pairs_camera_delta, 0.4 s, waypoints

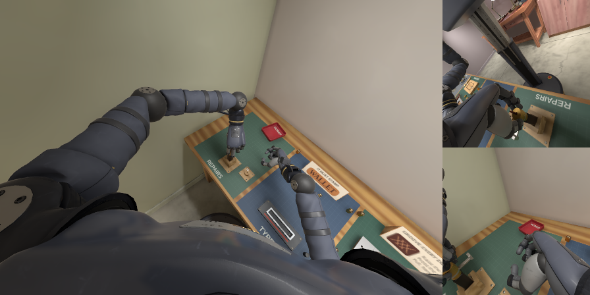R 195 41 687, -63 3 78, 50 -75 43, 11, tips 17 28 107, 18 66 108, 6 43 74, -10 40 66, -22 39 60. L 43 12 681, 0 51 86, 4 -86 51, 16, tips 11 -30 124, 24 -60 125, 7 -63 126, -9 -40 63, -21 -39 57. Base. Head 12 60. Camera 733, 0 -50 -86

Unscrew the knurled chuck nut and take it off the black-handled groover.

R: position x=+0 y=+0 z=+0 grip=-1 thumb thumb_x=+0 thumb_y=+0 thumb_z=+0 index index_x=+0 index_y=-1 index_z=+0 middle middle_x=+0 middle_y=+0 middle_z=+0 ring ring_x=+0 ring_y=+0 ring_z=-1 little little_x=+0 little_y=+0 little_z=+0 | L: position x=+1 y=+1 z=+0 rotation rx=+0.1 ry=-24.8 rz=-42.4 grip=-15 thumb thumb_x=+9 thumb_y=-28 thumb_z=-11 index index_x=-3 index_y=+14 index_z=-5 middle middle_x=-1 middle_y=+16 middle_z=-8 ring ring_x=+0 ring_y=+0 ring_z=-4 little little_x=+0 little_y=+0 little_z=-3 | base forward=+0 left=+0 turn_left=+0.0
